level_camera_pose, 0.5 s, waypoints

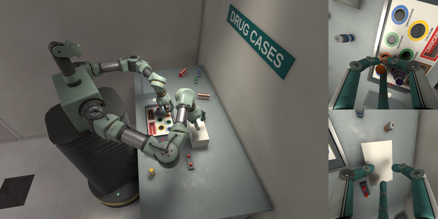R 152 797 610, 34 94 7, 83 -27 -49, 47, tips 0 -32 147, 27 15 147, -28 16 147. L -19 868 771, 18 98 -3, -59 9 -80, 19, tips 0 19 146, 15 -9 146, -14 -8 146. Base. Camera 947, -3 74 67, 100 4 0
R538699402534594507583473451047t500500500i500500500m500500500 L495717443518598497441509420019t500500500i500500500m500500500 B500500500

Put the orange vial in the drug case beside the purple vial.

R538699403534594507583473451047m501499500 L496718443517598498441509420004t500490495i488506495m513509492
